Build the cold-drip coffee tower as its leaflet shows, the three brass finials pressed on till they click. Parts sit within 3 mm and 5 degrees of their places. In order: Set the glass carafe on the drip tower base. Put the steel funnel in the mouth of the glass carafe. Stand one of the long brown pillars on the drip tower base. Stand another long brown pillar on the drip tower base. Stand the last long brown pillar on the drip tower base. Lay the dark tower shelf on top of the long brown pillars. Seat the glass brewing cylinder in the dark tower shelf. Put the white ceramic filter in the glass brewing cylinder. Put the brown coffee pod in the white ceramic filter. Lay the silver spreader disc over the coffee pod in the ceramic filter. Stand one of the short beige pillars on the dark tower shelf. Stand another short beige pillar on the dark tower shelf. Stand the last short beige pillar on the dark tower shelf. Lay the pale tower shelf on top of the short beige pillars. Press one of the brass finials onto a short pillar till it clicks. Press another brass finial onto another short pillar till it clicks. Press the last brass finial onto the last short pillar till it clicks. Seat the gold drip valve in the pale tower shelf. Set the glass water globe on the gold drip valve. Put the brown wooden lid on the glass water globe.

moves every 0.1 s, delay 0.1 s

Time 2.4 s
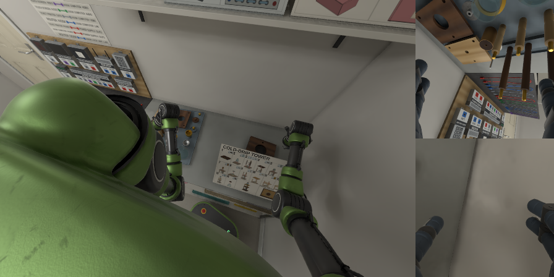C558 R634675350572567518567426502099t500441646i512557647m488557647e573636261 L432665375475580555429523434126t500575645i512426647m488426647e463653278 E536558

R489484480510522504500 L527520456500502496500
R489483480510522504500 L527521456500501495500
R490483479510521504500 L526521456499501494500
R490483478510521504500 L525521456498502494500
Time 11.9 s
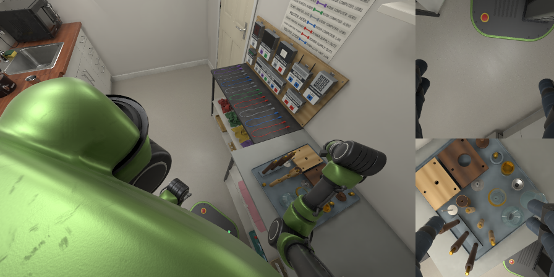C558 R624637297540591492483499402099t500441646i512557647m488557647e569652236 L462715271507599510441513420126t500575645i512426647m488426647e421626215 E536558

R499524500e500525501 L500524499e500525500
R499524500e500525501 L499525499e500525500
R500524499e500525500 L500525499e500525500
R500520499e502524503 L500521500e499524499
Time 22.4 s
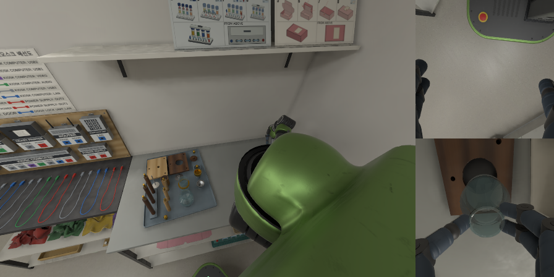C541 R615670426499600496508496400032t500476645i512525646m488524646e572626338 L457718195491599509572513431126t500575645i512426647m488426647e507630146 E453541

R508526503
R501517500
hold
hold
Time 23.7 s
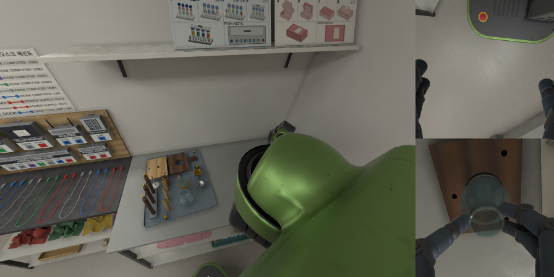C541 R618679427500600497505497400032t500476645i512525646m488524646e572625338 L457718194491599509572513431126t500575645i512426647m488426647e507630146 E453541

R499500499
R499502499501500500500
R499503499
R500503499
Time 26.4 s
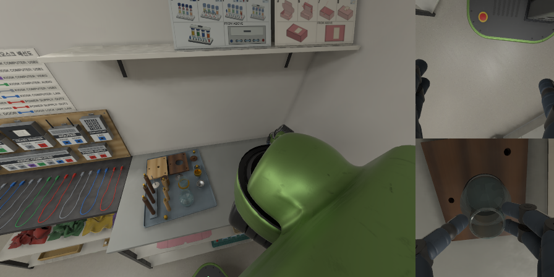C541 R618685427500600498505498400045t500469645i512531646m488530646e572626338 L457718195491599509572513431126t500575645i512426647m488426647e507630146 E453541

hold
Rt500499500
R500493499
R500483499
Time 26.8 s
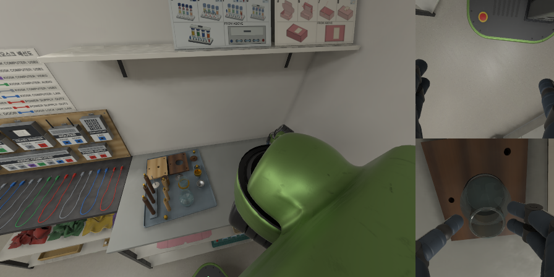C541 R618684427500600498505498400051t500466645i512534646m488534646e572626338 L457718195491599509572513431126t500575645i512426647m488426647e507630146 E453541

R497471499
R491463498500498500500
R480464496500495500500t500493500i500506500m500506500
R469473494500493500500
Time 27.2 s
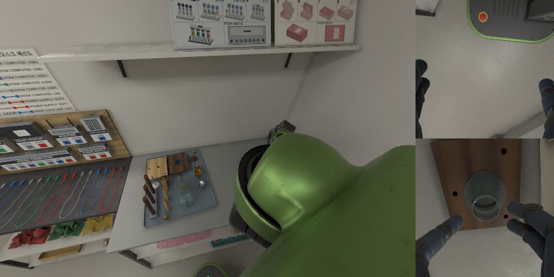C541 R616673426500600498507498400053t500465645i512535646m488535646e571627337 L457718194491599509572513431126t500575645i512426647m488426647e507630146 E453541

R457485492500491500500
R447494491500490500500
R439499490500489500500
R435501489500488500500
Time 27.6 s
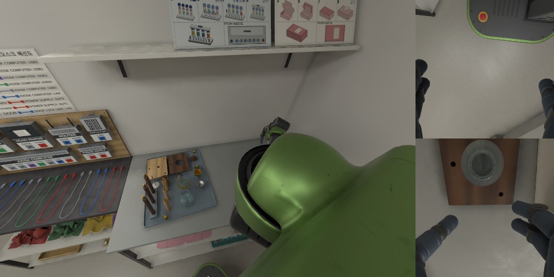C541 R599670424501600499518499402064t500459645i512540646m488539646e562636333 L457718195491599509572513431126t500575645i512426647m488426647e507630146 E453541

R434501488500487501500
R433501487500487501500
R434501485499487501500
R434501483499487500500
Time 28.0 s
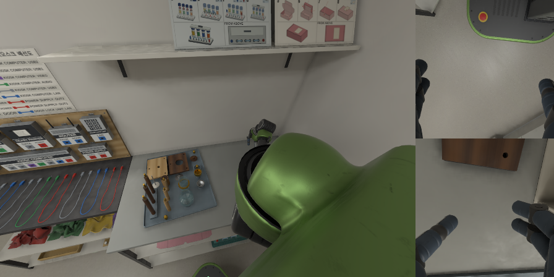C541 R576671420501600499534499406064t500459645i512540646m488540646e552644328 L457718195491599509572513431126t500575645i512426647m488426647e507630146 E453541

R435501481500487500500
R436501478500488501500
R437501476500488501500
R439501473500487501500
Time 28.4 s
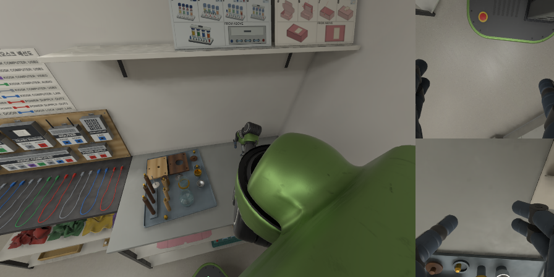C541 R553671413501600500548499412064t500459645i512540646m488540646e543650321 L457718195491599509572513431126t500575645i512426647m488426647e507630146 E453541

R440502470500487501500
R441502467499487501500
R442501464499487501500
R443501462500487501500
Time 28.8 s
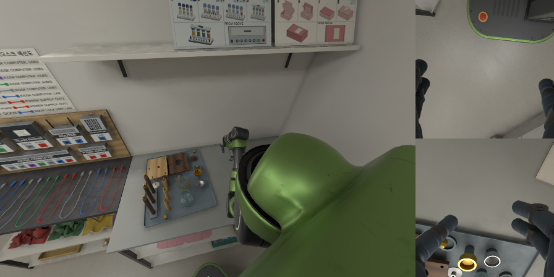C541 R532672402501600500561499421064t500459645i512540646m488540646e535655312 L457718195491599509572513431126t500575645i512426647m488426647e507630146 E453541

R445501460500488501500
R446501459500488501500
R447502459500487500500
R448503459500487500500
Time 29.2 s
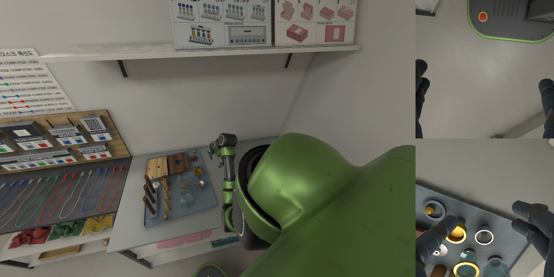C541 R513672389501600500572500431064t500459645i512540646m488540646e530659301 L457718195491599509572513431126t500575645i512426647m488426647e507630146 E453541

R450509460499487501500
R454519463499488501500
R462532470499490501500
R473542479500492501500
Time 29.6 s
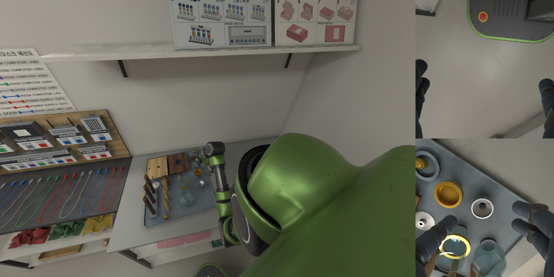C541 R496678376501600500582499442064t500459645i512540646m488540646e528661291 L457718195491599509572513431126t500575645i512426647m488426647e507630146 E453541

R485544487500495501500
R493538494
R498526497
hold
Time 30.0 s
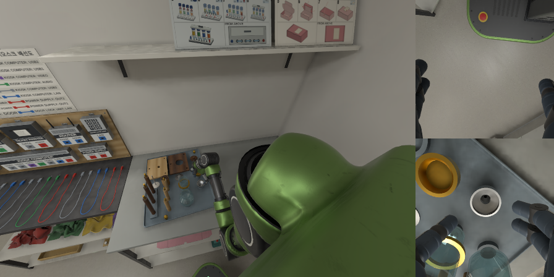C541 R492692373500600500584500446064t500459645i512540646m488540646e530662285 L457718195491599509572513431126t500575645i512426647m488426647e507630146 E453541

hold
R500500500
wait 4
R501500500
hold
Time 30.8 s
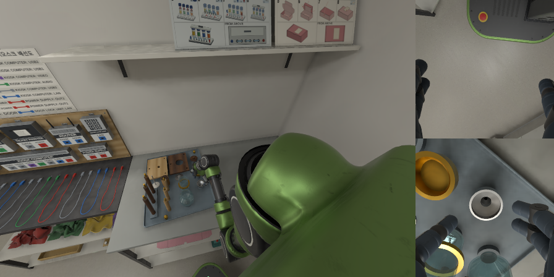C541 R492693373500600500584500446064t500459645i512540646m488540646e530662284 L457718195491599509572513431126t500575645i512426647m488426647e507630146 E453541

hold
hold
R500507500
R500514500
R500521500
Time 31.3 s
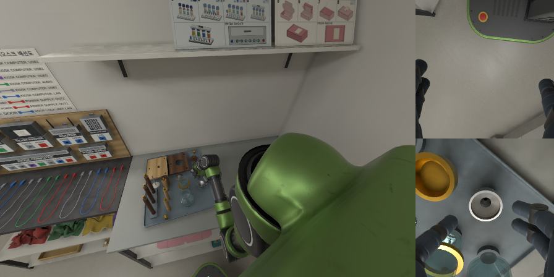C541 R492695373500600500584500446064t500459645i512540646m488540646e530662283 L457718195491599509572513431126t500575645i512426647m488426647e507630146 E453541

R500522500
R500520500
R500516499
hold
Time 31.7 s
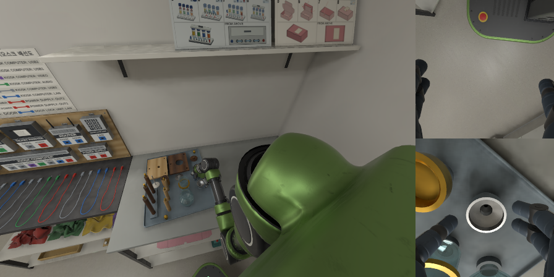C541 R492702373500600500584500446064t500459645i512540646m488540646e530662282 L457718195491599509572513431126t500575645i512426647m488426647e507630146 E453541

R500504499
hold
Rt500504500i500496500m500496500
Rt500512500i500488500m500488500
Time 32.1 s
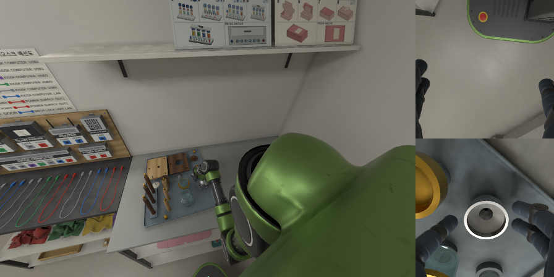C541 R492704373500600500584500446064t500459645i512540646m488540646e530662282 L457718195491599509572513431126t500575645i512426647m488426647e507630146 E453541

hold
Rt500511500i500488500m500489500
Rt500503500i500497500m500498500
Rt500507498i500495499m500496499
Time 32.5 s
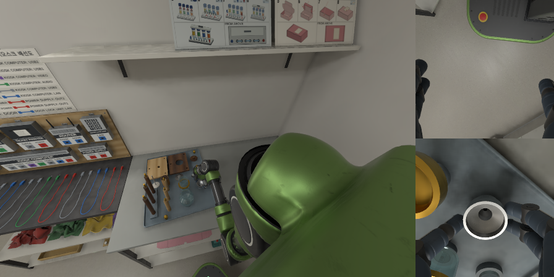C541 R492704373500600500584500446044t500469646i512530647m488529646e530662282 L457718195491599509572513431126t500575645i512426647m488426647e507630146 E453541

Rt500512497i500492498m500492498
Ri500491498
Rt500513497i500489498m500490498
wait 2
R500489500m500490498
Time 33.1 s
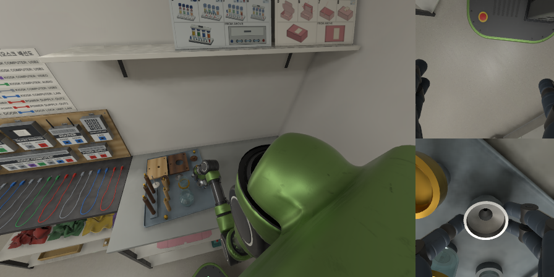C541 R492704373500600500584500446042t500471645i512530647m488529646e530662282 L457718195491599509572513431126t500575645i512426647m488426647e507630146 E453541

R501478500
R504462502500501500500
R509452504500502500500
R521449509500505500500
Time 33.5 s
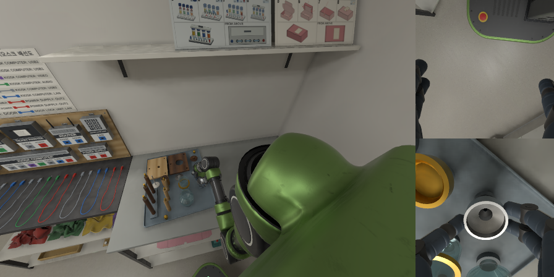C541 R494693373500600500584500445041t500471645i512530647m488529646e530662284 L457718195491599509572513431126t500575645i512426647m488426647e507630146 E453541

R533453514500508499500
R546465519499511499500
R553476523499512499500
R558485525499512500500
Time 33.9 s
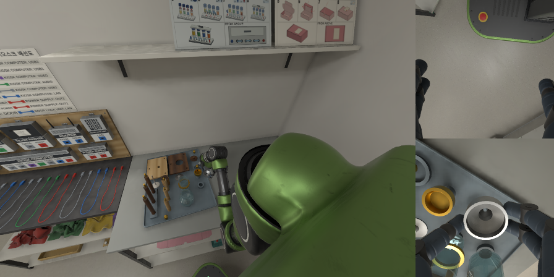C541 R508679380500600500577500436041t500471645i512530647m488529646e530661291 L457719195491599509572513431126t500575645i512426647m488426647e507630146 E453541

R559489525500511499500
R559489525500511499500
R559490525500511499500
R560490525500511499500
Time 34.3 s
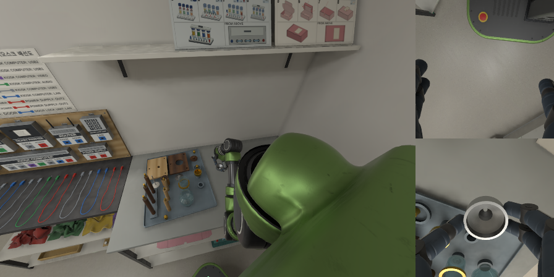C541 R528676388500600499567499426041t500471645i512530647m488529646e534659299 L457718195491599509572513431126t500575645i512426647m488426647e507630146 E453541

R560490526500511499500
R559490526500511499500
R559490525500512499500
R559490525500512499500
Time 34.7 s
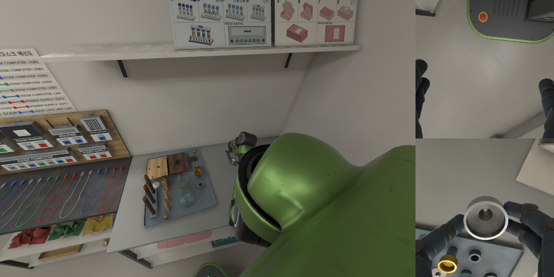C541 R550673398500600499557499418041t500471645i512530647m488529646e541656309 L457718195491599509572513431126t500575645i512426647m488426647e507630146 E453541

R559489525500512499500
R559489525501511499500
R559489525501511499500
R559489525501511499500
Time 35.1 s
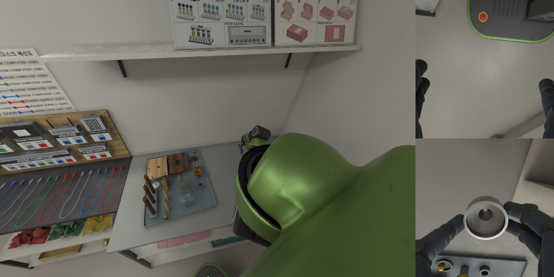C541 R571669407500600499544499410041t500471645i512530647m488529646e549650319 L457718195491599509572513431126t500575645i512426647m488426647e507630146 E453541

R559489525500511500500
R559489525500512499500
R559490525500512499500
R559490525500512499500
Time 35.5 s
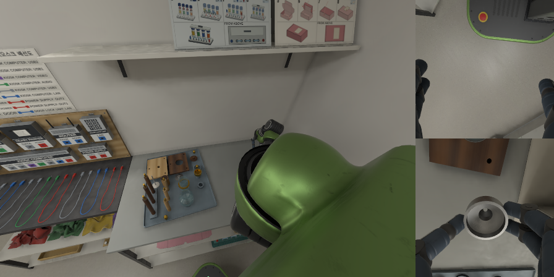C541 R592666416500600498531498405041t500471645i512530647m488529646e560641329 L457718195491599509572513431126t500575645i512426647m488426647e507630146 E453541

R557490524501511499500
R553492522501510499500
R546496519501509499500
R537508515501508499500
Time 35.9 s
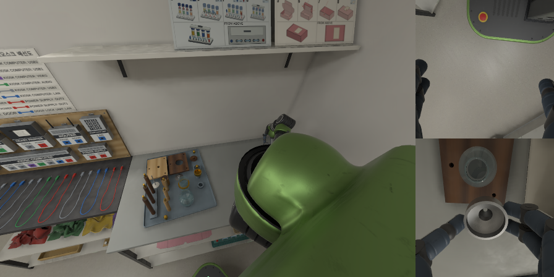C541 R611664424500600498519498402041t500471645i512530647m488529646e570629336 L457718195491599509572513431126t500575645i512426647m488426647e507630146 E453541

R528519511501506499500
R516525507500504500500t500512497i500488497
R507524504
R501516501
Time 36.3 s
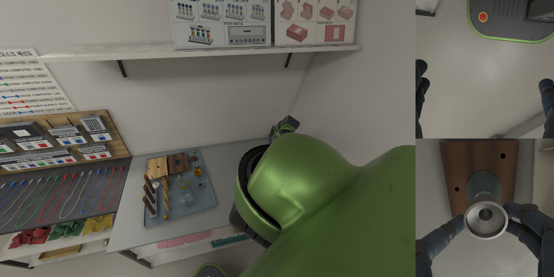C541 R619671427499600497513497401041t500471645i512530647m488529646e574623339 L457718195491599509572513431126t500575645i512426647m488426647e507630146 E453541

R499508499501500499500
hold
hold
hold
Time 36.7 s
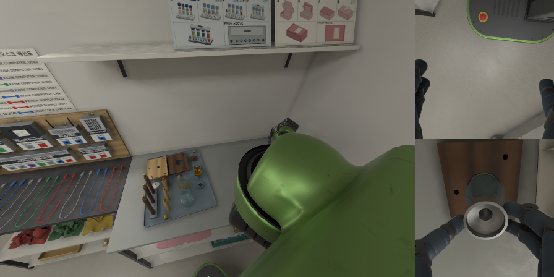C541 R619673427500600498513498401041t500471645i512530647m488529646e573624338 L457718194491599509572513431126t500575645i512426647m488426647e507630146 E453541

hold
hold
R499498499
R498498499
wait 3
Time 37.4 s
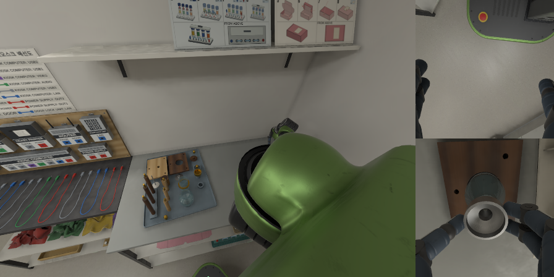C541 R619673427500600498513498401041t500471645i512530647m488529646e573624338 L457718195491599509572513431126t500575645i512426647m488426647e507630146 E453541

hold
R500500499
R500502498501500500500
R500503498
R499504498
R499503499
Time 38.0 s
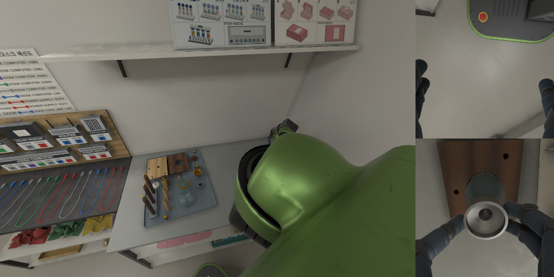C541 R619674427500600499513499401041t500471645i512530647m488529646e573625338 L457718195491599509572513431126t500575645i512426647m488426647e507630146 E453541

R499503499
R499503499
R500503499
R500504499
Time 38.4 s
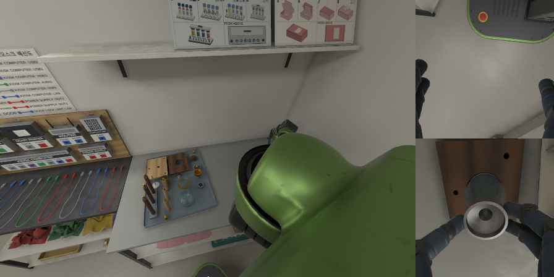C541 R619676427500600499513499401041t500471645i512530647m488529646e573625338 L457718195491599509572513431126t500575645i512426647m488426647e507630146 E453541

R500505499
R499506499
R499506499
R499504499
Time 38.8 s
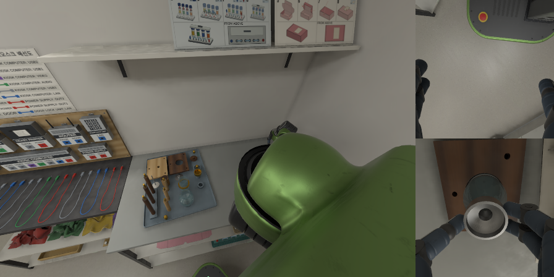C541 R619678427500600499513499401041t500471645i512530647m488529646e573625338 L457718195491599509572513431126t500575645i512426647m488426647e507630146 E453541

R499503500
hold
hold
hold
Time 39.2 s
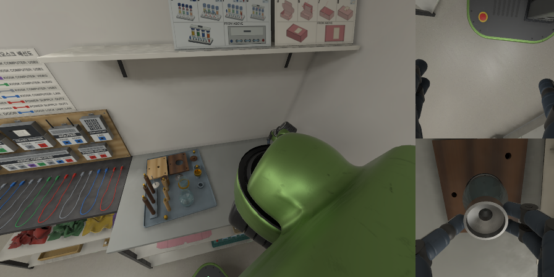C541 R619679427500600499513499401042t500470645i512530647m488529646e573625338 L457718195491599509572513431126t500575645i512426647m488426647e507630146 E453541

Rt500506499i500494499m500495499
Rt500501500i500499500m500499500
Rt500498500i500502500m500502500
Rt500497500i500503500m500503500
Rt500496500i500504500m500504500
Rt500492500i500508500m500508500
hold
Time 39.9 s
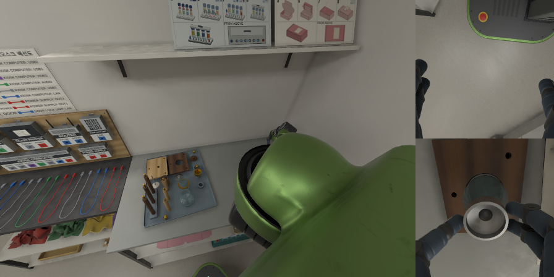C541 R619680427500600499513499401051t500466645i512534647m488533646e573625338 L457718195491599509572513431126t500575645i512426647m488426647e507630146 E453541

Ri500505500
hold
hold
R499493499
R499483499t500499500
